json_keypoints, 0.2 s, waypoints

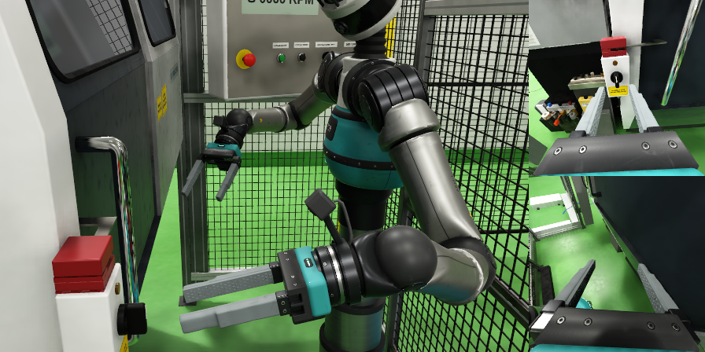R 354 -66 1012, 39 72 -57, 86 -50 -4, 80. L 346 528 1102, 98 0 -21, 0 -100 -1, 44. Camera 317 971 1392, -9 -95 -31, -100 9 1
{"right": {"points": [307.1, -152.8, 1079.6, 311.2, -40.8, 1013.7, 397.5, -91.1, 1009.5]}, "left": {"points": [228.4, 527.2, 1126.9, 345.8, 495.6, 1101.6, 345.6, 559.7, 1102.0]}}

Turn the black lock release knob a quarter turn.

{"right": {"points": [307.2, -152.8, 1079.9, 311.3, -40.8, 1013.9, 397.6, -91.1, 1009.8]}, "left": {"points": [246.5, 527.5, 1124.0, 363.9, 503.4, 1098.7, 363.8, 552.5, 1099.0]}}
